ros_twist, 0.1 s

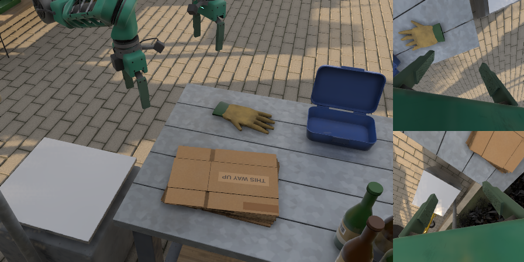R 278 -382 1009, 6 0 -100, 73 -68 5, 104. L 396 -74 1034, 0 -1 -100, -80 59 0, 104. Base. Camera 662 -1103 1597, -21 71 -67, 96 28 0

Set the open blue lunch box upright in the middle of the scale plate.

right_twist: {linear: {x: 0.000, y: 0.001, z: -0.002}, angular: {x: 0.00, y: 0.00, z: 0.01}}
right_gripper: {position: 0.104}
left_twist: {linear: {x: 0.000, y: 0.000, z: 0.000}, angular: {x: 0.00, y: 0.00, z: 0.00}}
left_gripper: {position: 0.104}
cmd_vel: {linear: {x: 0.000, y: 0.000}, angular: {z: 0.00}}
